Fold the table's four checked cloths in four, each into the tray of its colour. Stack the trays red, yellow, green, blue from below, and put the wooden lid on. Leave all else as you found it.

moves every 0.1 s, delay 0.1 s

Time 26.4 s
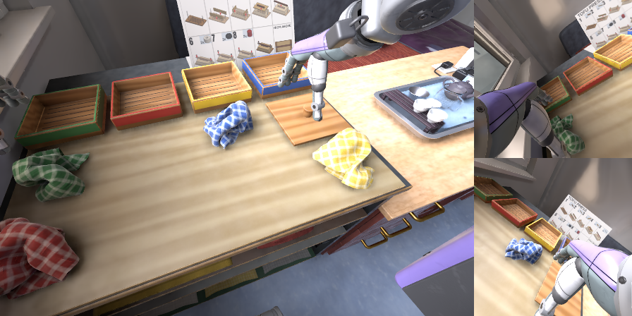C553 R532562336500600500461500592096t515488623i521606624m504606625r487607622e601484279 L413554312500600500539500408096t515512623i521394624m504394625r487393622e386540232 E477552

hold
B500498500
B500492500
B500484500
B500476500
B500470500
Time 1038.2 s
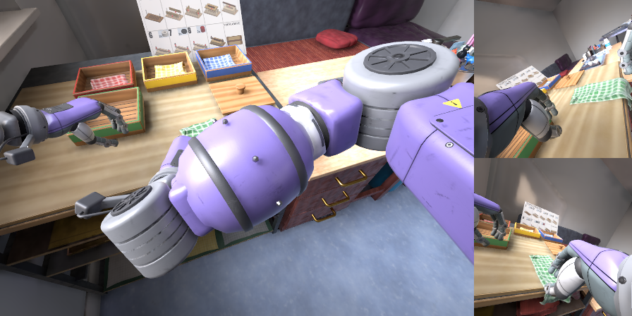C550 R474584314482589541525464590020t515530624i521564625m504564626r487565622e543535300 L431585339526592529457537418020t515471624i521435625m504436625r487435622e375539242 E500550

B506463557
B505466553
B505469547
B504472542
B504474539
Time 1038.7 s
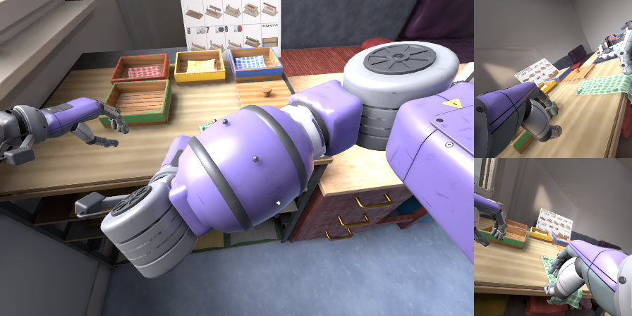C550 R474585314482589541525464590020t515530624i521564625m504564626r487565622e544535300 L431585339526592529457537418020t515471624i521435625m504436625r487435622e375539241 E500550

B503479533
B502483527
B501487520
B501491514
hold
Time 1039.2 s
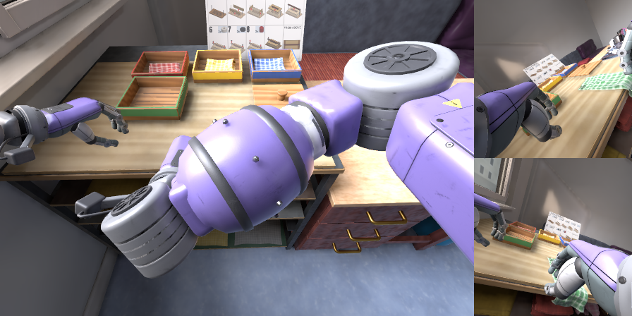C550 R474585314482589541525464590020t515530624i521564625m504564626r487565622e544535300 L431585339526592529457537418020t515471624i521435625m504436625r487435622e376539240 E500550

hold
hold
hold
hold
hold
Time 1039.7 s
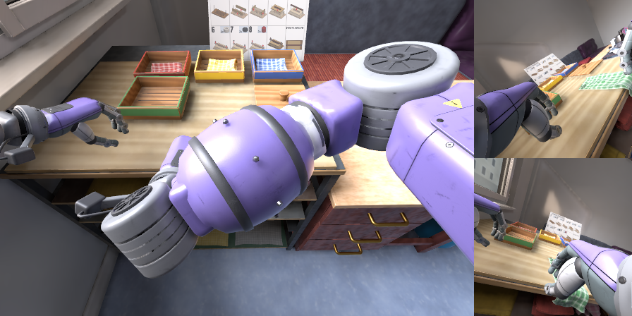C550 R474585314482589541525464590020t515530624i521564625m504564626r487565622e543535301 L431585339526592529457537418020t515471624i521435625m504436625r487435622e376539239 E500550

Le500504498
Le501509498
Le501511497
Le502513498
Le502514497
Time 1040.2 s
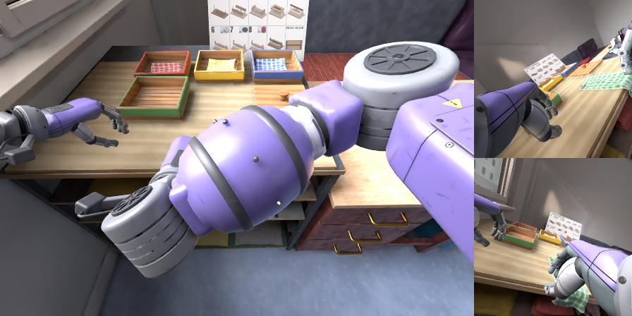C550 R474585314482589541525464590020t515530624i521564625m504564626r487565622e543535301 L431585339526592529457537418020t515471624i521435625m504436625r487435622e376542239 E500550

Le503517497
Le505520499
Le506524497
Le508527498
R501500500t500498500i500501500m500501500r500502500 L501500500t500502500i500498500m500498500r500498500e510530498
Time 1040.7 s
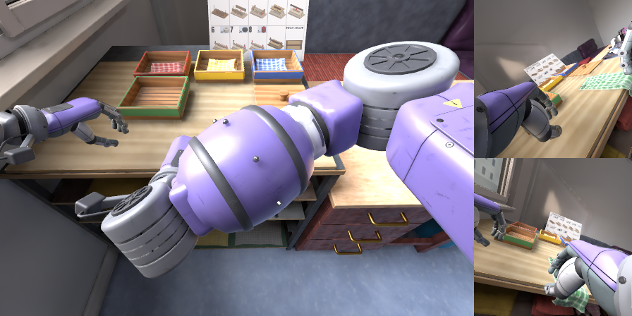C550 R474585314482589541525464590020t515530624i521564625m504564626r487565622e543535301 L431585339526592529457537418020t515471624i521435625m504436625r487435622e378551238 E500550

R509500501t500493500i500507500m500507500r500507500 L507499497502499499500t500508500i500492500m500492500r500492500e508523495
R521500502t500487500i500512500m500513500r500512500 L515499494506499498500t500513500i500487500m500487500r500489500
R536501502501501500500t500483500i500517500m500517500r500516500 L525499489510498496500t500517500i500484500m500483500r500485500
R548501503502501500500t500482500i500518500m500518500r500517500e544493498 L534499486513497495500t500518500i500483500m500482500r500483500
R552502503502501499500t500486500i500514500m500513500r500514500e547491495 L538499484514497494500i500487500r500486499
